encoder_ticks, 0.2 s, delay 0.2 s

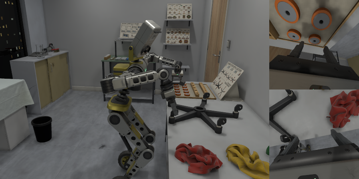R joints 81 111 -65 121 -83 81 11, 317 -470 183, 38 0 -93, 0 -100 0, 110. L joints 114 82 -125 98 -117 87 -71, 386 567 63, 0 50 -87, -100 -1 0, 68. Torso joints 314. Base. Camera 238 -1546 634, -13 94 -31, 99 14 0
2970,3316,1309,3423,1106,2968,2178,110,3340,2978,631,3158,715,3043,1236,68,314,0,0,2048

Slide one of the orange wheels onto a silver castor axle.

2970,3316,1309,3423,1106,2968,2178,110,3289,2968,614,3118,707,2971,1242,68,314,0,0,2048
